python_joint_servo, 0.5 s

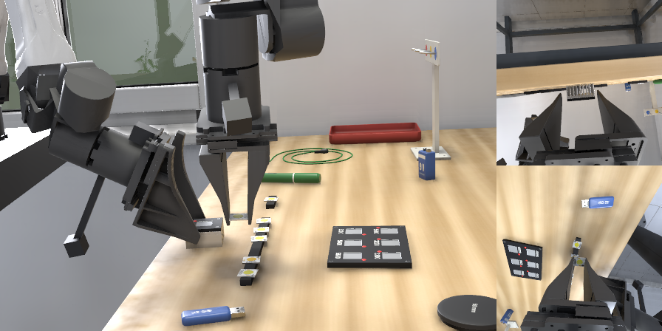R joints 21 50 65 63 83 -68, 497 -148 74, -1 13 -99, -100 1 1, 19. L joints 52 43 117 -30 134 29, 434 -18 21, 89 -2 -46, 3 100 1, 64. Camera 524 -793 262, -2 98 -21, 100 1 -7
right.servo_j([0.374, 0.867, 1.137, 1.099, 1.441, -1.184])
right.gripper.move(0.019)
left.servo_j([0.914, 0.745, 2.035, -0.516, 2.332, 0.509])
left.gripper.move(0.064)

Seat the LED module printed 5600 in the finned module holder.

right.servo_j([0.541, 0.960, 1.017, 1.122, 1.474, -1.018])
right.gripper.move(0.018)
left.servo_j([0.981, 0.959, 2.130, -1.214, 2.504, 0.229])
